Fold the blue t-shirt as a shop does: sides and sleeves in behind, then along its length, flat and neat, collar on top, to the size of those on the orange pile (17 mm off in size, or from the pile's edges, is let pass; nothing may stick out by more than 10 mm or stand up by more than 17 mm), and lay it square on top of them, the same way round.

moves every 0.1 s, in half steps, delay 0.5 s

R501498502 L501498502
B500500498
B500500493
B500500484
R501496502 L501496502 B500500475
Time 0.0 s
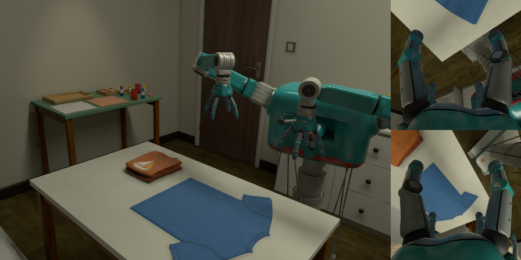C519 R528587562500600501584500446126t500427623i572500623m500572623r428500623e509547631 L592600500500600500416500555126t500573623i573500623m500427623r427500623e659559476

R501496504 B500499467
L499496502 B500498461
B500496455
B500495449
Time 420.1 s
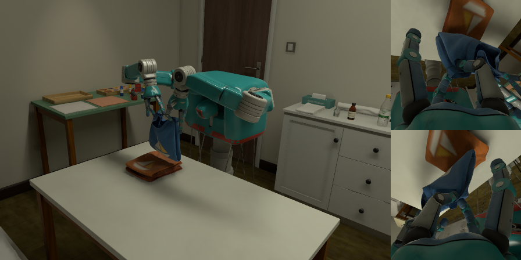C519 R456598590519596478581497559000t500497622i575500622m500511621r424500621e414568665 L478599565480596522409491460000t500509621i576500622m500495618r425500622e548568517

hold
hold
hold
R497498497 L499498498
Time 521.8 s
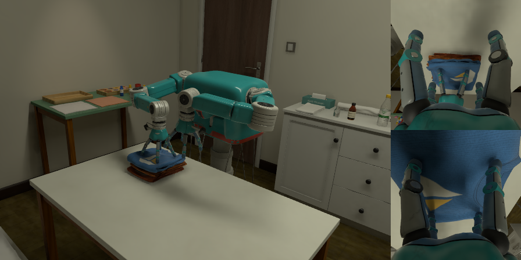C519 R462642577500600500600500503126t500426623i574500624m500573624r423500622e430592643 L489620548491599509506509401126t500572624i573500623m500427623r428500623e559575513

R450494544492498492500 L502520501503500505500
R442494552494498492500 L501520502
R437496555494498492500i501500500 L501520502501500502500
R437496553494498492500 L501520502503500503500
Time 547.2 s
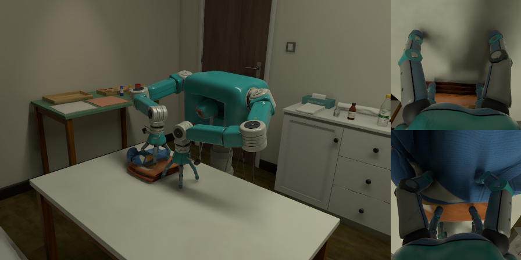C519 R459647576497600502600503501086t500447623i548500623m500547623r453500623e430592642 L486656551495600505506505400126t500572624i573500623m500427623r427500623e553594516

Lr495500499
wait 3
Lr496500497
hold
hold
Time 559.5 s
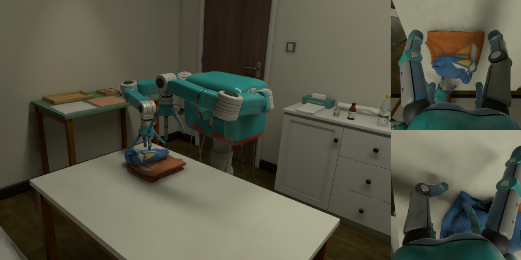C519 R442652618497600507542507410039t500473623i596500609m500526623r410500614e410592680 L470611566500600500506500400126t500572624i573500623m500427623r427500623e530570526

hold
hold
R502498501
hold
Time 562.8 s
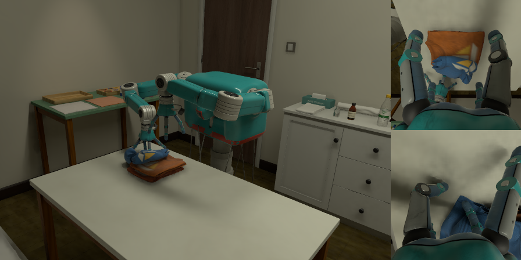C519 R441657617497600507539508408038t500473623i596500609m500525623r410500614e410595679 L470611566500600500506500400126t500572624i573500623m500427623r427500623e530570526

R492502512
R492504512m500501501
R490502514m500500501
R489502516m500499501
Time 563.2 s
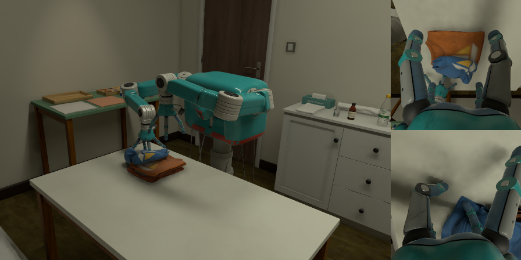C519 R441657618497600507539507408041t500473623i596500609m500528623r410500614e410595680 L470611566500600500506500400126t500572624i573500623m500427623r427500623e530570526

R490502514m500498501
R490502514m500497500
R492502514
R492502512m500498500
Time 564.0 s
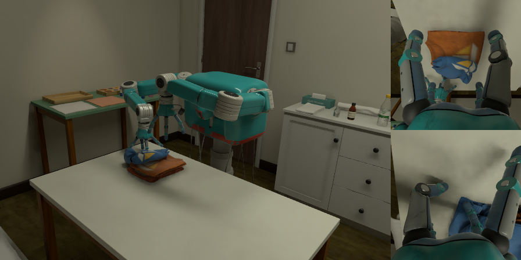C519 R437657622497600507539507408042t500473623i596500609m500529624r410500614e409594685 L470611566500600500506500400126t500572624i573500623m500427623r427500623e530570526

R498502506
hold
hold
R501490502
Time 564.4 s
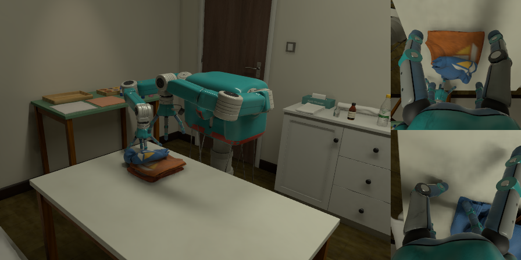C519 R435657624497600507539508408039t500473623i596500609m500526623r410500614e409593687 L470611566500600500506500400126t500572624i573500623m500427623r427500623e530570526

R501484502m500501500
R499482502
R502480501
R502482499
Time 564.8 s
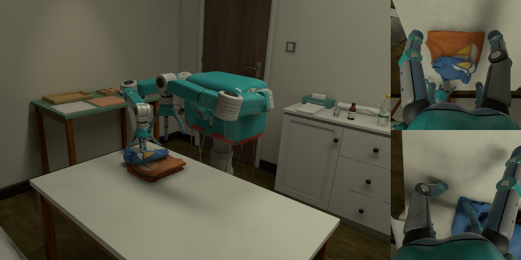C519 R434657625497600507539508408039t500473623i596500609m500526623r410500614e409593688 L470611566500600500506500400126t500572624i573500623m500427623r427500623e530570526

R502484499
R505486497496500499500
R507486496492500498500
R508488492491500495500
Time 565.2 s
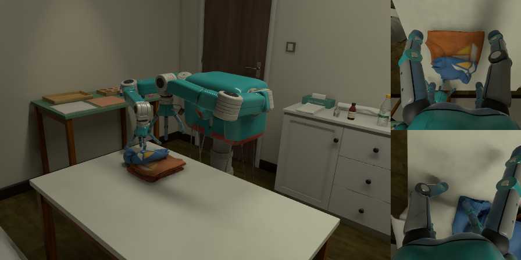C519 R434655625497600508539508408039t500473623i596500609m500526623r410500614e408592688 L470611566500600500506500400126t500572624i573500623m500427623r427500623e530570526

R510490488491500495500
R508494492
hold
hold
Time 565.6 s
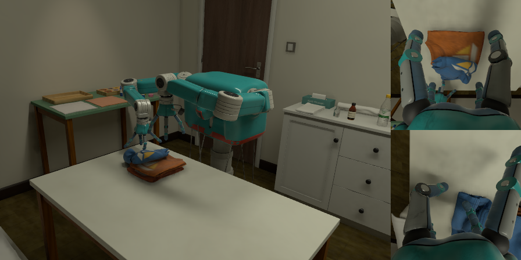C519 R435652624497600507539507408040t500473623i596500609m500527623r410500614e408590688 L470611566500600500506500400126t500572624i573500623m500427623r427500623e530570526

hold
R503496497
R507496491
R510496486
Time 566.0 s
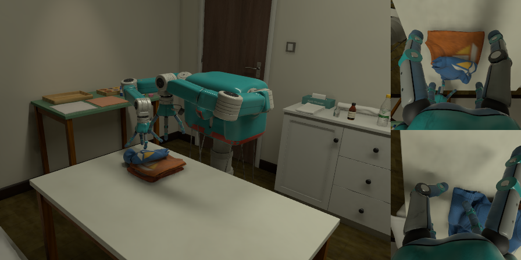C519 R437650622500600501539501408040t500473623i596500609m500527623r410500614e408590689 L470611566500600500506500400126t500572624i573500623m500427623r427500623e530570526

R513496485
R513494483498498499500
R513494483
R513494483
R513496485
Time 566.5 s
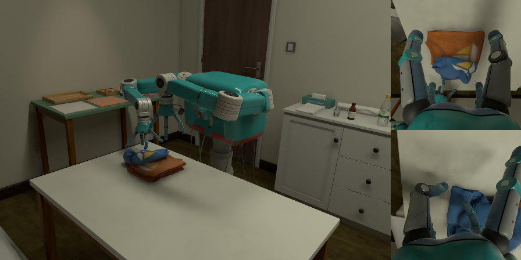C519 R437650621500600501539501408040t500473623i596500609m500527623r410500614e408591688 L470611566500600500506500400126t500572624i573500623m500427623r427500623e530570526

R510496486
R509496490
R505496495
hold
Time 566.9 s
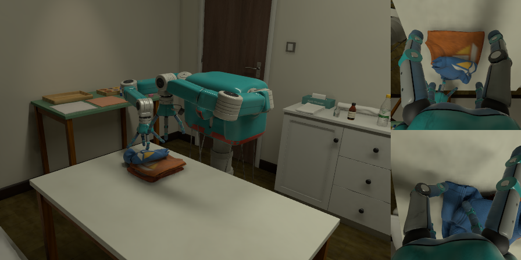C519 R440649617500600500540500408040t500473623i596500609m500527623r410500614e409591684 L470611566500600500506500400126t500572624i573500623m500427623r427500623e530570526

hold
R495502503t500504500m500495500r494500495
R489506503500498500500t500505500m500494500
R487506503500496500500t500502499m500496499
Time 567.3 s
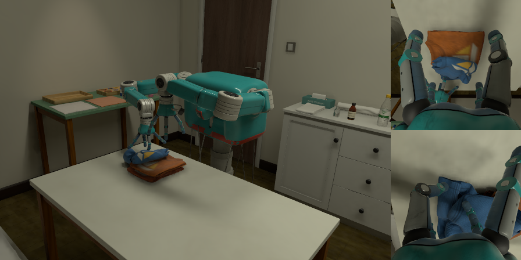C519 R442649614500600500540500408040t500473623i596500609m500527623r410500614e410592680 L470611566500600500506500400126t500572624i573500623m500427623r427500623e530570526

R487506503498496501500t500510496i499500501m500486494r498500498
R491506502498496501500t500504499i500500499m500494498r499500499
R495508503500496500500t500509497i498500501m500487495r501500501
R498508501t500496502i501500499m500505503r498500498
R499508502500498500500i503500497m500507503r497500497
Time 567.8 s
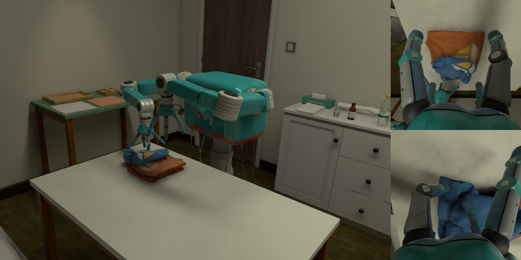C519 R441650614500600500541500409034t500476623i596500609m500524623r407500611e410592680 L470611566500600500506500400126t500572624i573500623m500427623r427500623e530570526

R499510502i505500495
R502510501t500498501i503500497r497500497
R502512501i502500498
R502510501
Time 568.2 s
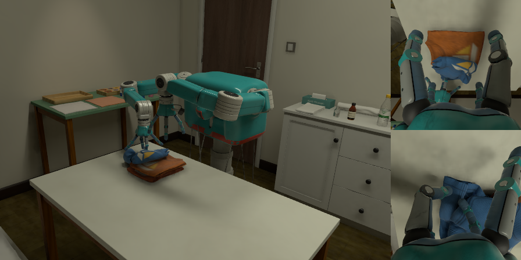C519 R438652614500600500544500410018t500483621i594500611m500514620r406500611e409593682 L470611566500600500506500400126t500572624i573500623m500427623r427500623e530570526

R502506501i502500498
Ri502500498
Ri502500498
Ri502500498
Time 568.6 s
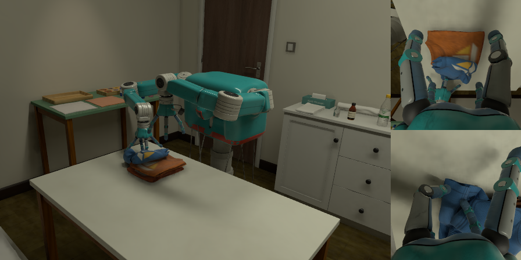C519 R438655614500600500544500410028t500479623i593500611m500520623r406500611e410594682 L470611566500600500506500400126t500572624i573500623m500427623r427500623e530570526

hold
hold
hold
hold
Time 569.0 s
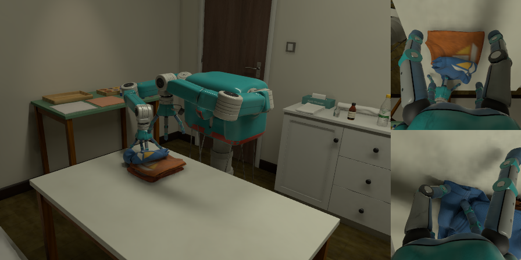C519 R438656614500600500544500410028t500479623i592500612m500521623r406500611e410595682 L470611566500600500506500400126t500572624i573500623m500427623r427500623e530570526

hold
R499500502m500502501
hold
hold
R502498501
hold
hold
R502500501
Rm500502501
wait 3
Rt500505500i506500495m500496500r498500498
R501500502
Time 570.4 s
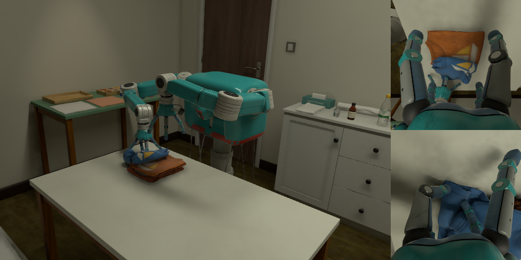C519 R438657614500600499544499410028t500479623i590500614m500521623r406500611e410595682 L470611566500600500506500400126t500572624i573500623m500427623r427500623e530570526

R499500504t500505500m500496500
R498500506t500505500m500496500
R498500506t500505500m500496500
R498500506t500505500i501500499m500496500
R498500508t500505500m500496500
Rt500505500m500496500
R498500506t500505500m500496501
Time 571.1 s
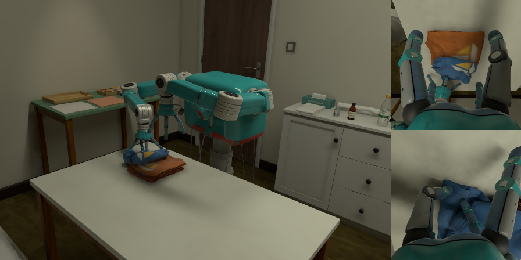C519 R438657614500600499544499410022t500483623i594500611m500518623r406500611e410595682 L470611566500600500506500400126t500572624i573500623m500427623r427500623e530570526

R498500506t500505500m500496501
R500500506t500505500m500495500
R500502506t500505500m500494500
Rt500506500m500494500
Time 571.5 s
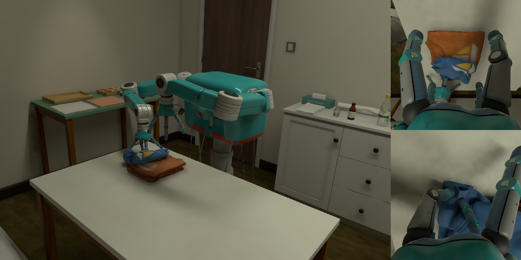C519 R438657615500600499544499410011t500489623i595500609m500514623r407500611e410595683 L470611566500600500506500400126t500572624i573500623m500427623r427500623e530570526

R499502504t500504499m500497499
R499502504t500513493i500500499m500483491r498500499
R499502504t500521485i497500502m500471479r501500501
Rt500526480i495500504m500465472r504500503
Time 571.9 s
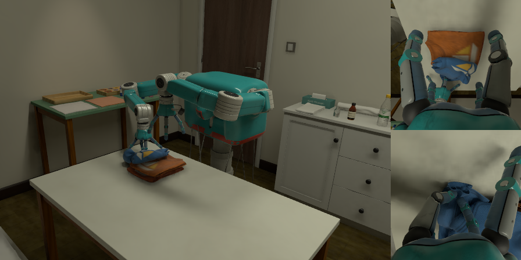C519 R437657616500600499544499410002t500494624i595500610m500510624r407500611e409595684 L470611566500600500506500400126t500572624i573500623m500427623r427500623e530570526

Ri495500504r505500504
Ri496500503r505500504
Rr505500504
Ri498500501r506500504
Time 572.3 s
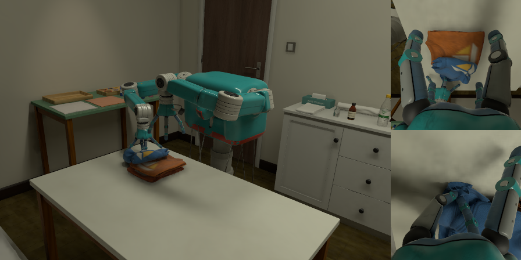C519 R437656616500600499545499410000t500496625i595500610m500510625r406500611e409595684 L470611566500600500506500400126t500572624i573500623m500427623r427500623e530570526

Rr504500503
hold
Rr502500501
Ri503500498r501500500
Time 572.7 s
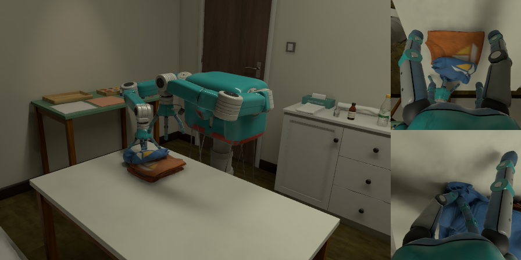C519 R437656616500600499545499410000t500496625i587500616m500509624r410500614e409595684 L470611566500600500506500400126t500572624i573500623m500427623r427500623e530570526

hold
Rr502500501
Rr505500502
Rr505500503
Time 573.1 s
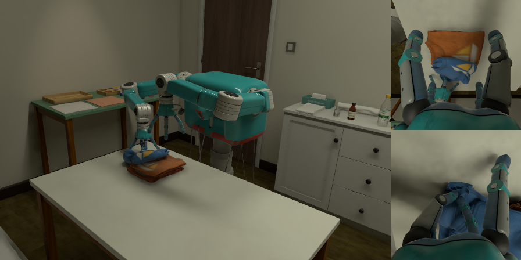C519 R437656616500600499544499410000t500496625i581500620m500509624r415500618e409595684 L470611566500600500506500400126t500572624i573500623m500427623r427500623e530570526

Rr504500502
Rr504500502
Rr503500501
hold
Rr502500501
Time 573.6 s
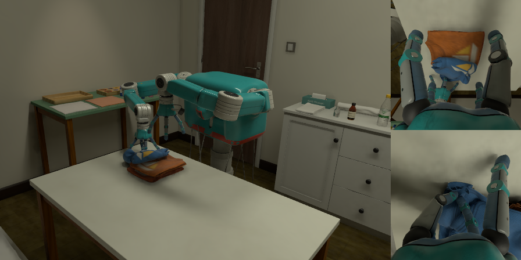C519 R437656616500600499544499410000t500496625i582500620m500509624r418500619e409595684 L470611566500600500506500400126t500572624i573500623m500427623r427500623e530570526

hold
hold
hold
hold
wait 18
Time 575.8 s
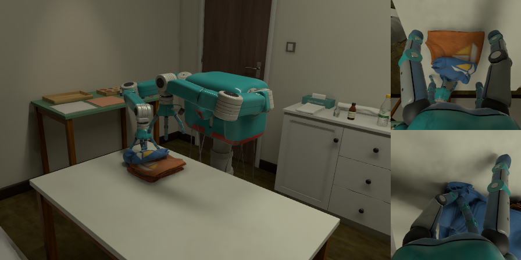C519 R437656616500600499544499410000t500496625i582500619m500509624r425500622e409595684 L470611566500600500506500400126t500572624i573500623m500427623r427500623e530570526

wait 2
R501494502
R501492502
R499488502
R502484501
R502482501
R500482500
R500484500
R502488501
R501492502
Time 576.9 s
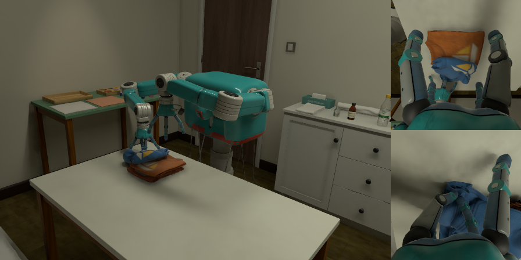C519 R437655616500600500544500410000t500496625i583500619m500509624r425500622e409594684 L470611566500600500506500400126t500572624i573500623m500427623r427500623e530570526

hold
hold
hold
hold
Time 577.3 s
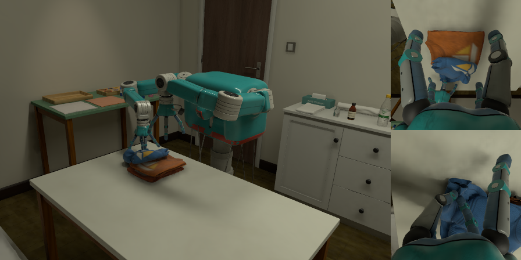C519 R437652616500600499544500410000t500496625i583500619m500509624r425500622e409593684 L470611566500600500506500400126t500572624i573500623m500427623r427500623e530570526

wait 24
R502492499 L504496501
R502486499500498500500 L506496500
R502482499500494500500 L506494500
R501476496499492502500 L506494500
R502470494499492502500 L508494500
R504466493500490500500 L509494498
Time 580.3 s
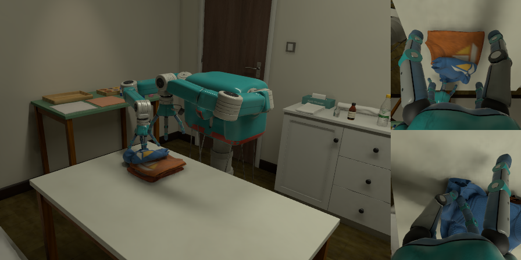C519 R437651616500600500544500410000t500496625i583500619m500509624r425500622e409592684 L470611566500600500506500400126t500572624i573500623m500427623r427500623e530570526

R505464491502490501500 L509494498
R505462491502488501500 L509494498
R505460489500488500500 L511494499
R505458489500488500500 L511492499
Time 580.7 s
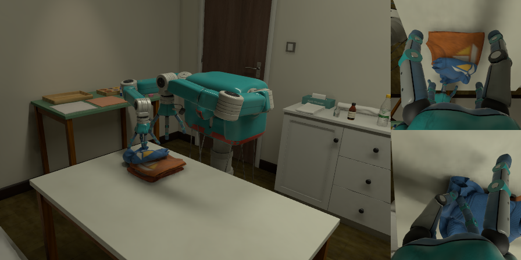C519 R437648616500600500548500412000t500496625i583500619m500509624r425500622e409590683 L471610566500600500506500400126t500572624i573500623m500427623r427500623e530570526

R505460489500486500500 L511492499
R506460487500482500500 L511492497
R507460483500480500500 L511494497
R507460481500480500500 L511494499
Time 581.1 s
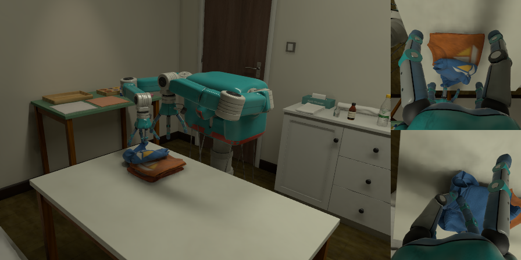C519 R438641614500600500555501416000t500496625i583500619m500509624r425500622e409587681 L473609565500600500506500400126t500572624i573500623m500427623r427500623e532569525

R507460483500482500500 L511492499
R509458482499482502500 L511492497e512488495
R509458482499482502500 L511492497e516480494
R507460483500482500500 L511492499e514482496
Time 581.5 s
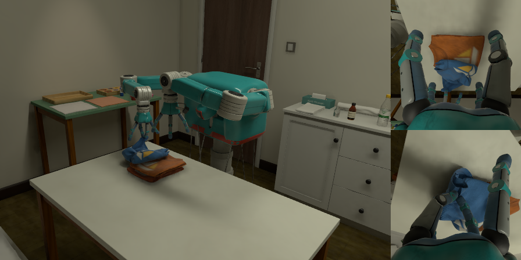C519 R439632611500600500564500423000t500496625i583500619m500509624r425500622e409582678 L475608564500600500506500400126t500572624i573500623m500427623r427500623e534569524

R506462485500480500500 L511492499e512492495
R506460487500480500500 L511492499e509494496
R506460487500480500500 L511492497
R505460489500478500500 L511492499
